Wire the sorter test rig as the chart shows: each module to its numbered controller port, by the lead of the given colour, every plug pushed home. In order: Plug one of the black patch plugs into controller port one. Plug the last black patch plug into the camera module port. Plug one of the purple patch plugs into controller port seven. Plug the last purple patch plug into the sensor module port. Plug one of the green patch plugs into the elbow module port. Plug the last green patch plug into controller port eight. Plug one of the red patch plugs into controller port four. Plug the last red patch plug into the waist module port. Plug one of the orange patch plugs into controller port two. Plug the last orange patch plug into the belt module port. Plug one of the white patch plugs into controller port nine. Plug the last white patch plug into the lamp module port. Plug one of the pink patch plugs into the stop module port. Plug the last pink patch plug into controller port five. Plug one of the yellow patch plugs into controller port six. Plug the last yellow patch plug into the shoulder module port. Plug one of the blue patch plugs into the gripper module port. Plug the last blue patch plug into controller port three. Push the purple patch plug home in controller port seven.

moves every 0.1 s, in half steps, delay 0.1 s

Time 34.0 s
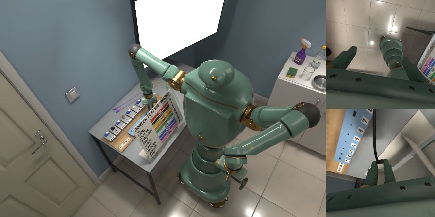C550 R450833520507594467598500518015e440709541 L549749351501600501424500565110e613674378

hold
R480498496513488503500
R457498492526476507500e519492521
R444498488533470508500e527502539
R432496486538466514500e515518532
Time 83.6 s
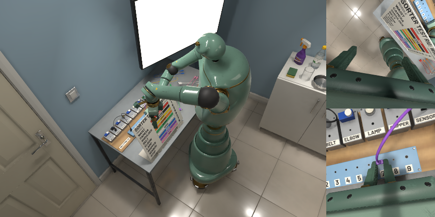C550 R436859537458586530560501580015e492780577 L469749440501600500503500600110e529674406

R500506500
R500500500497498497517
hold
hold
R502498501
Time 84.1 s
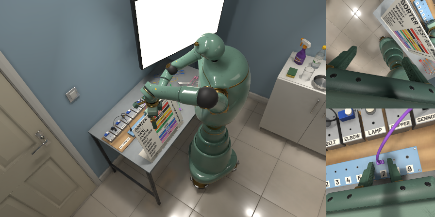C550 R435859537459587529559501581032e492780578 L468749440501600500503500600110e529674406

R502496501
R500488500
R500478500e491486508
R500460500
R495442503500500500534
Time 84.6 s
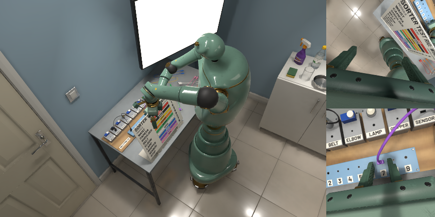C550 R435856537459587529559501581032e491779579 L469749440501600500503500600110e529674406

R484418512
R476402524497500495500
R497414537486498477500e490448563
R534442543473492461500e504454583
R575482536467490450500
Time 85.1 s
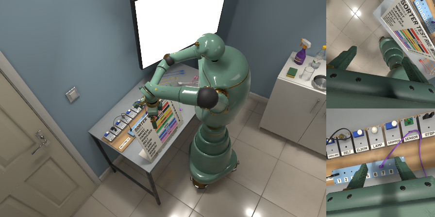C550 R434835543468592522558501582066e488769590 L469749440501600500503500600110e529674406

R605514525464488444500
R616528519463488442500
R617528517466488439500
R616526516467488437500
R615526517467490437500
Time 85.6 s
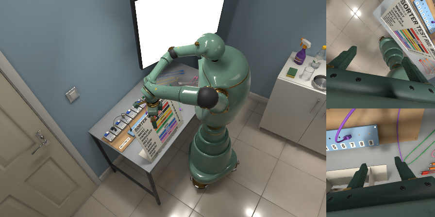C550 R458838549512599493549500587066e496768609 L469749440501600500503500600110e529674406

R619530519467490437500
R617536517470488440500
R597546510478490449500
R572552502483492461500
R547552498490496478500
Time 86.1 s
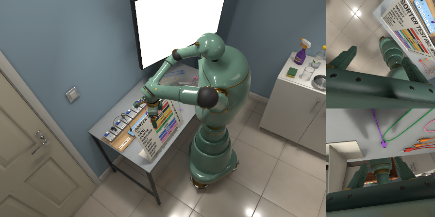C550 R489848554564572473539500592066e504776612 L469749440501600500503500600110e529674406

R527546497
R513528498501500498500
hold
hold
R500500500
R501502498500500500460
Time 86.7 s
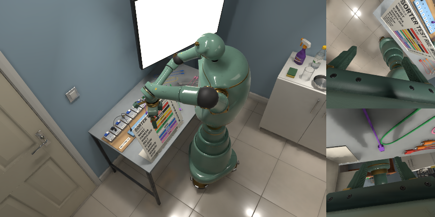C550 R494856553569567472538500592066e506782608 L469749440501600500503500600110e529674407

R507508498500500500460
R514514496500498500461
R518520497500496500500
R521522497500494500500
R521524497
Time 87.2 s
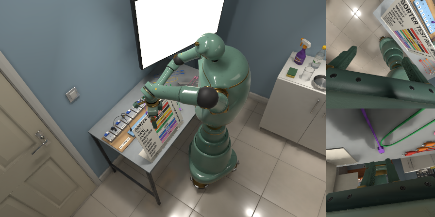C550 R497859553569567473537499593025e506784607 L469749440501600500503500600110e529674406

R518524497500496500500
R515524498
R510522498
R507518498
R504516498
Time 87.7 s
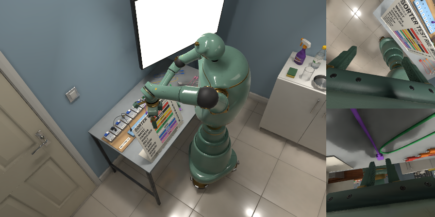C550 R501866552570567475534499594025e508787604 L469749440501600500503500600110e529674406

R500516500
R499514502
hold
R500506500499498502475
hold
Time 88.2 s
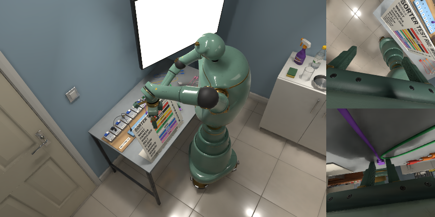C550 R501868552570566475534499594025e508789602 L469749440501600500503500600110e529674407

hold
hold
hold
hold
R496478499
R489448501500502506500
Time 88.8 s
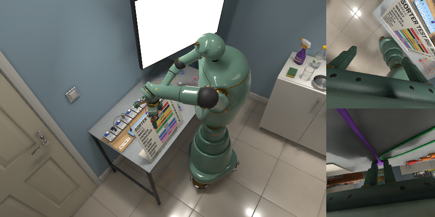C550 R501868552571566476533499594015e508789602 L469749440501600500503500600110e529674406

R479418506507504519500
R468402509515508537500
R450404518520510550500
R431420525524512555500e507442553
R414444532525512559500
